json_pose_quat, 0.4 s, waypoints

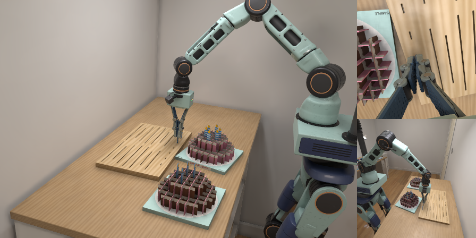R 550 -4 71, 1 -1 -100, 100 -3 1, 2. Base. Camera 212 1281 669, 24 -90 -37, -96 -28 6
{"arm": {"position": [0.550, -0.004, 0.071], "rotation": [0.007, 0.718, 0.696, 0.000], "gripper": 0.002}, "base": [0.000, 0.000, 0.000]}

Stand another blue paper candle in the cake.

{"arm": {"position": [0.550, -0.004, 0.075], "gripper": 0.000}}
